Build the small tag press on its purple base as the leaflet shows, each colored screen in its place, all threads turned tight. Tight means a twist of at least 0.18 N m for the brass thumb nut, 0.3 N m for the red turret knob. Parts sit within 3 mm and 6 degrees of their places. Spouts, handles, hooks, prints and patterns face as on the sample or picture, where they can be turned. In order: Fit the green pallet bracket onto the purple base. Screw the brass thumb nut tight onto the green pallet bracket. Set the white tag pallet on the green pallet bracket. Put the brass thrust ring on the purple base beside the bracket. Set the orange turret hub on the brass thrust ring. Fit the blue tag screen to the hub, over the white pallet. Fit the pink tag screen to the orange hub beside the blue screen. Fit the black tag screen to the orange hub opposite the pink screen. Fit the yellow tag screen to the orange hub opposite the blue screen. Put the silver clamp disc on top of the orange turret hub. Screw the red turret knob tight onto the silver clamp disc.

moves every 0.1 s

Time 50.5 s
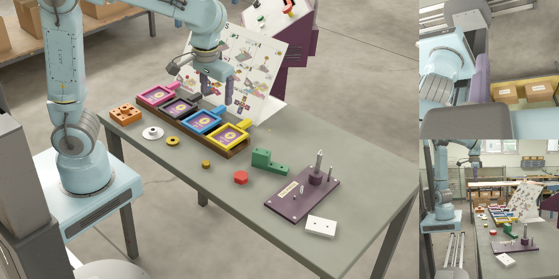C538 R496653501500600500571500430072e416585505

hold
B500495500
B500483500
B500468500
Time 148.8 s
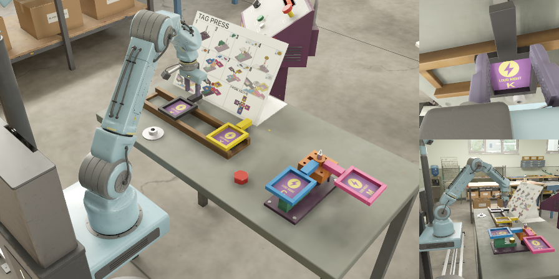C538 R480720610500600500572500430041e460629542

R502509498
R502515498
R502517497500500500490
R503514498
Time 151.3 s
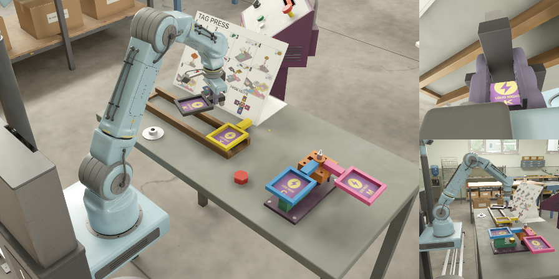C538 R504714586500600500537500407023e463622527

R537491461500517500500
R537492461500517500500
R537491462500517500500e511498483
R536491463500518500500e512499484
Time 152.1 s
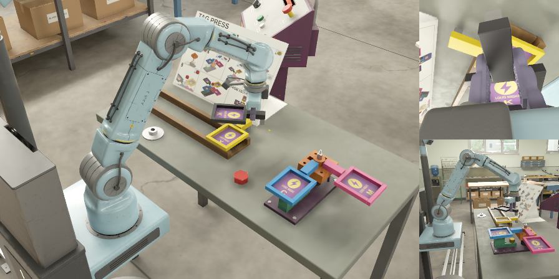C538 R536707551500600500484500401023e472620514

R537491462500518500500
R537491462500517500500
R537491461500517500500
R536493463500517501500
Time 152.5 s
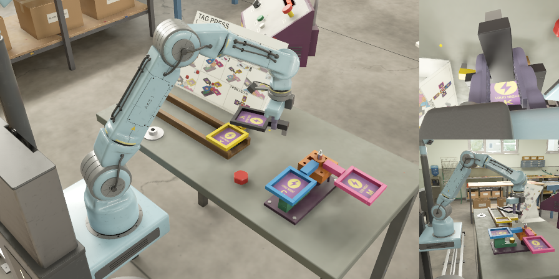C538 R552703534500600500458500409023e479623510

R535494463500518500500
R535499464500518500500
R531504467500517500500
R521511478500513500500
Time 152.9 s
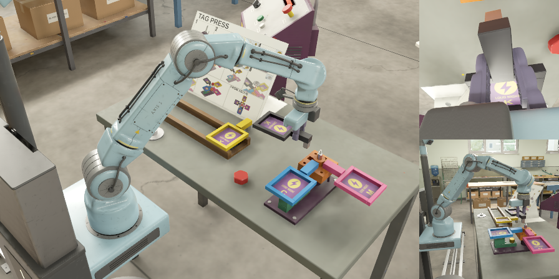C538 R567703518500600500435500424023e489629506

R509514490500507500500
R503509497500504500500
hold
hold
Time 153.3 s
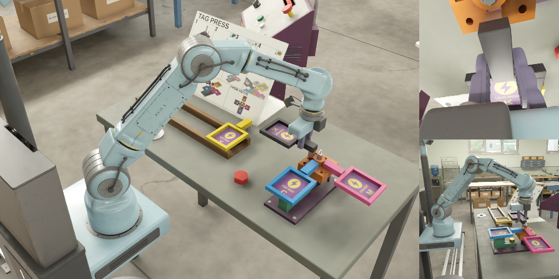C538 R570707515500600500429500429023e492631506

hold
R500504500500499500500
R499507500
R499509500
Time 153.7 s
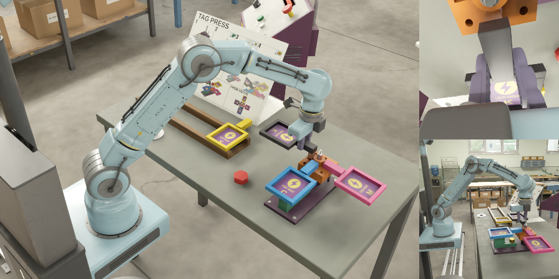C538 R570708515500600500430500428023e492631506

R499510500
R500511500
R500512500
R500509500
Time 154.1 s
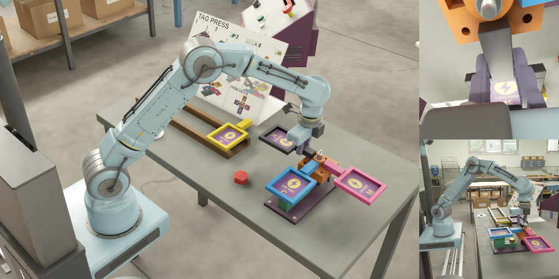C538 R569713515500600500430500428023e493632507

R500507500
hold
hold
R500501500500500500514
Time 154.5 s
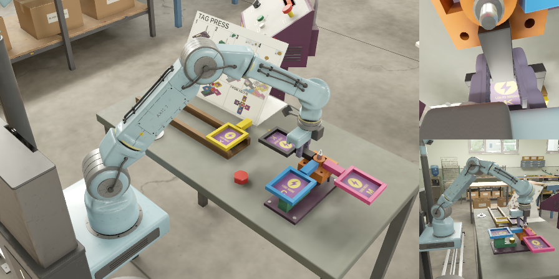C538 R569715515500600500430500428023e494633507

hold
hold
hold
hold
hold
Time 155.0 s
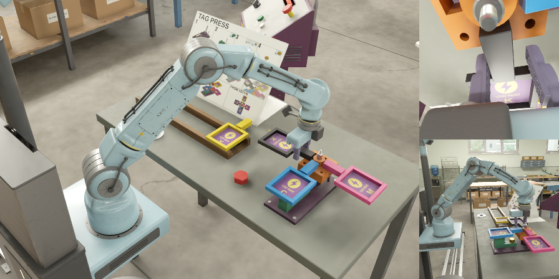C538 R569715515500600500430500428037e494633507

R502493502
R503484505500499500500
R500475506500495500500
R494471509500490500500
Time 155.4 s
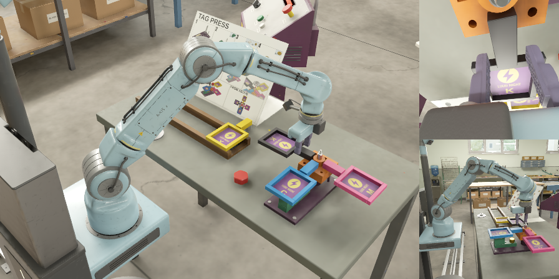C538 R570709517500600500433500426037e493632507

R482478520500480500500
R470490532500471500504
R464499538500469500500
R463503539500469500500
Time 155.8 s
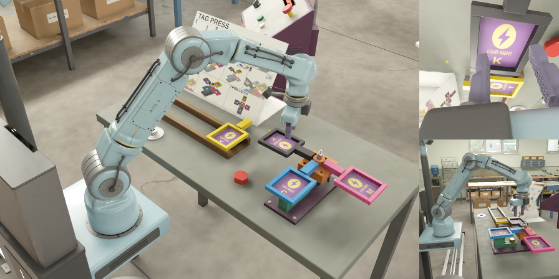C538 R559703529500600500465500406041e484625508

R464505539500469500500
R464506538500471500500
R463507539500471501500
R463507539500470501500
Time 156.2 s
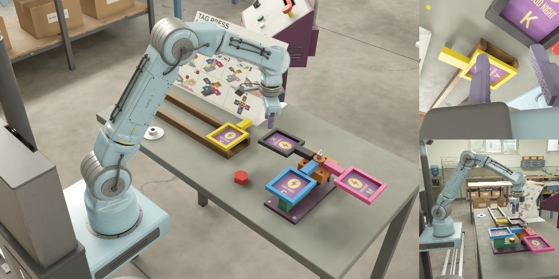C538 R543706547500600500511500401041e476621512

R465510537500470500500e492498506
R466514536500470500500
R470519532500471500500
R474524528500472500500
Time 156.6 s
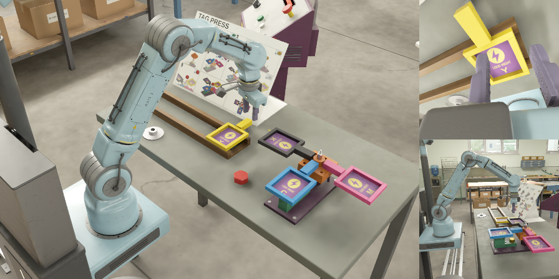C538 R528712563500600500554500416041e474621515

R483525518500479500500
R493520508500487500500
R498511502
hold
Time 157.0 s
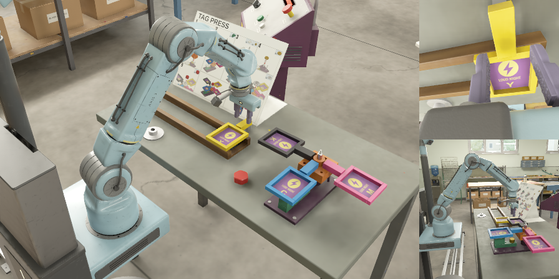C538 R523720568500600500571500430041e476624519

R500500500500500500500
hold
R501501500
R501504499
R501509498
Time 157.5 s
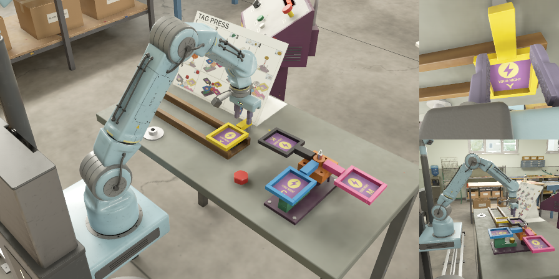C538 R523721568500600500572500430041e476624519

R502514498501500500500
R503517498501500500490
R502515497
R501509498
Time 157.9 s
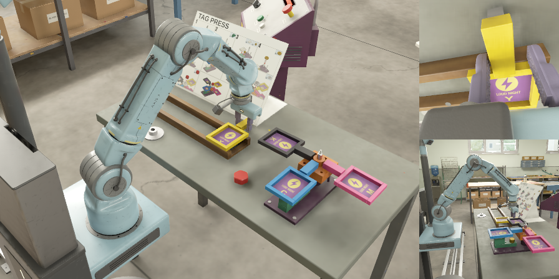C538 R524728567500600501572501430034e479626520

R501504499
hold
hold
R500500500500500500482
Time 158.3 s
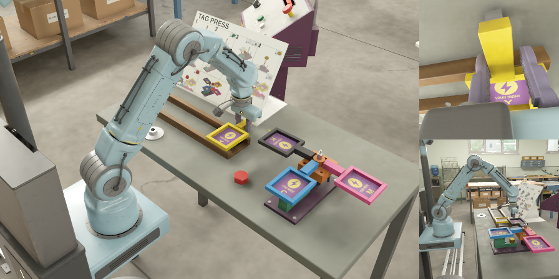C538 R525729566500600501572500430031e480627520

hold
hold
hold
hold
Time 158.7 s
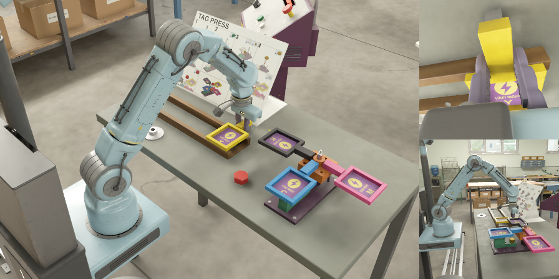C538 R525729566500600501572500430023e480627520

hold
hold
hold
R500491500500502500500
R501480500500506500500
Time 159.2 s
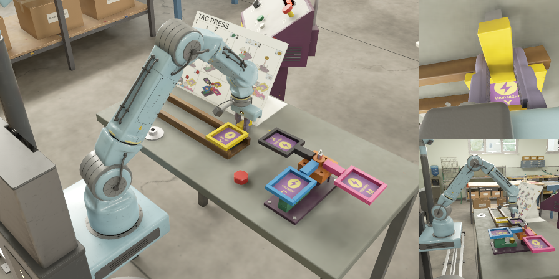C538 R525728566500600501571501429023e479626520

R503468497500516500500
R507462494500526500500
R511462490499531500500
R515469488499533501500
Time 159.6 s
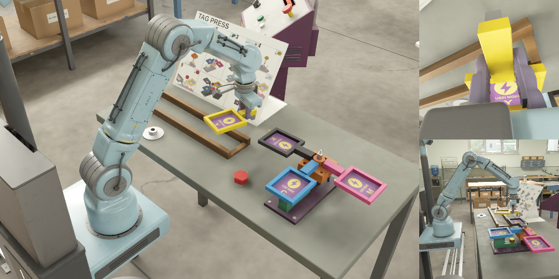C538 R527712564501600500542500409023e473622517

R519477486500533501500
R521482483500532500500
R523486481500532500500
R525490479500532500500
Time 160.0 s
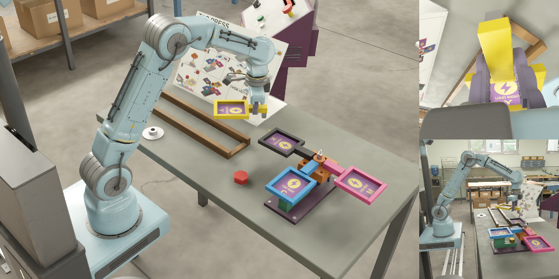C538 R536704557500600500493500400023e473621516

R527493477500533500500
R528495477500533500500
R528497477500532501500
R529498476500532501500
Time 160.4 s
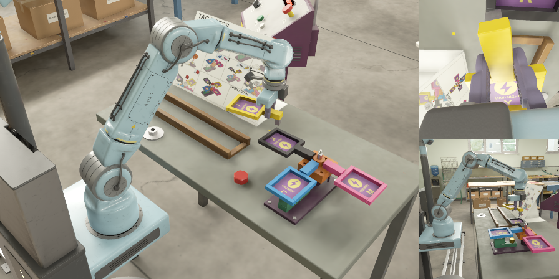C538 R549702546500600500445500416023e477624516

R529498476500533500500
R529498476500533500500
R529498476500532500500
R529498476500532500500
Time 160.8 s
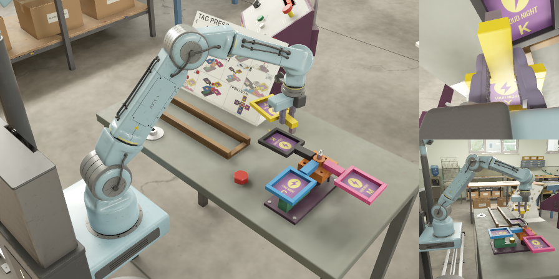C538 R562701535500600500411500454023e485629516

R529498476500532500500
R529498476500532500500
R528499476500532500500
R527500477500532500500
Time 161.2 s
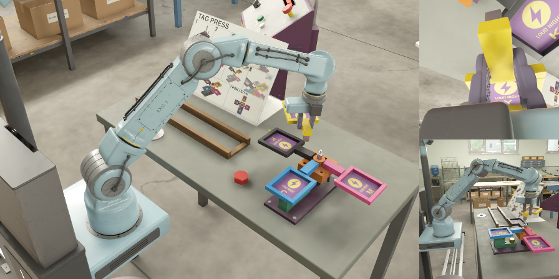C538 R574700525499600500400500502023e494636516

R528501477500533500500
R527502478500532499500
R526505479500532499500
R522509482501530500500
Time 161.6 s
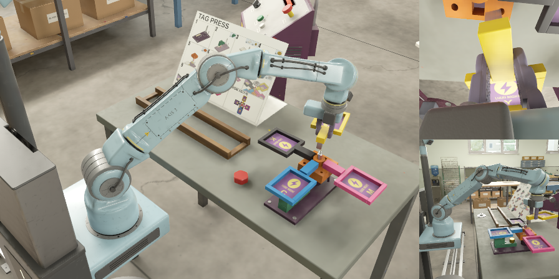C538 R586701515500600499414500551023e504647514

R515513488501523500500
R507514494500514499500
R502509498500506499500
hold
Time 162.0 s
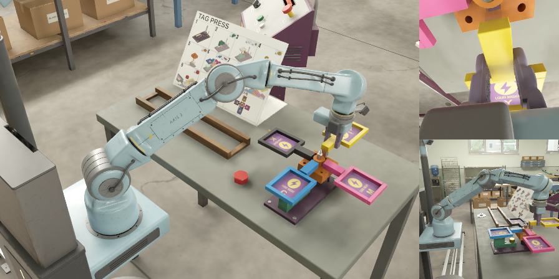C538 R590707511500600500429500570023e509652513

hold
hold
R500503500
R500507501
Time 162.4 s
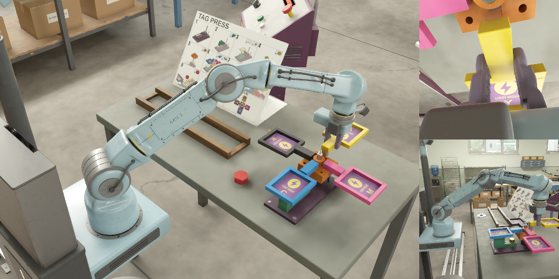C538 R590707511500600500429500570023e509652513

R500509501e501500499
R499509500e501499499
R500510500e501501500
R500512501
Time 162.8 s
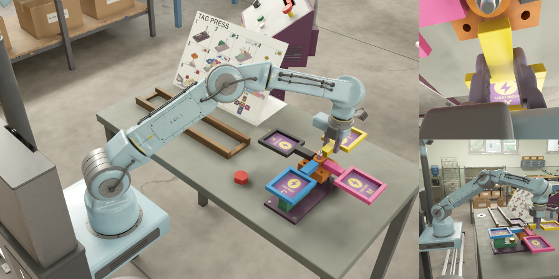C538 R590712511500600500428500570023e509652513

R500510500
R500506500
R500503500
hold
